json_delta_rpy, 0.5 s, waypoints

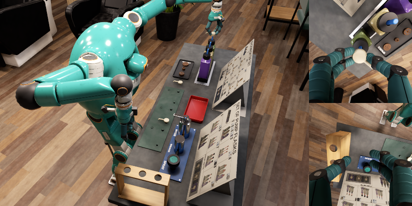R 269 -434 1092, 0 0 -100, -26 97 0, 36, tips 0 -27 145, 12 26 147, -12 26 147. L 461 540 1052, 3 3 -100, -74 -67 -4, 20, tips 0 19 145, 12 -19 146, -12 -18 146. Base. Camera 572 -1028 1866, -22 69 -69, 95 31 0

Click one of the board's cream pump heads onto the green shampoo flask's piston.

{"right": {"position": {"x": 0.4, "y": -0.1, "z": -0.3}, "grip": 0.28, "thumb": {"thumb_x": 0.0, "thumb_y": 0.1, "thumb_z": 0.0}, "index": {"index_x": 0.0, "index_y": 0.1, "index_z": -0.1}, "middle": {"middle_x": 0.0, "middle_y": 0.2, "middle_z": 0.0}}, "left": {"position": {"x": -0.3, "y": 0.5, "z": -12.3}, "rotation": {"roll": 0.0, "pitch": 0.1, "yaw": 0.0}, "grip": 0.04, "thumb": {"thumb_x": 0.0, "thumb_y": -16.1, "thumb_z": -7.1}, "index": {"index_x": 0.0, "index_y": 13.0, "index_z": -4.1}, "middle": {"middle_x": 0.0, "middle_y": 12.8, "middle_z": -4.7}}, "base": {"forward": -0.1, "left": -0.1, "turn_left": 0.0}}
